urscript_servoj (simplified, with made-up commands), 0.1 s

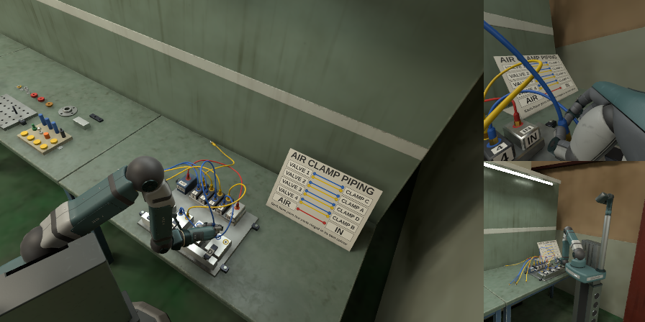R joints 101 53 132 -78 54, -1 -521 108, 35 -74 -57, -76 -58 29, 0, tips 21 36 106, 18 57 108, 7 45 62. Torso joints 700. Base. Camera -568 -117 1156, 54 -48 -70, -59 -80 9
servoj([1.7570, 0.9210, 2.3005, -1.3655, 0.9357])
rq_move(255)
set_thumb([0.021, 0.036, 0.106])
set_index([0.018, 0.057, 0.108])
set_middle([0.007, 0.045, 0.062])
set_torso([0.700])
set_base([0.000, 0.000, 0.0000])

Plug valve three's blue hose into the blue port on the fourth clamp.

servoj([1.7718, 0.9674, 2.2562, -1.3685, 0.9352])
set_thumb([0.021, 0.056, 0.094])
set_index([0.023, 0.036, 0.094])
set_middle([0.006, 0.045, 0.063])
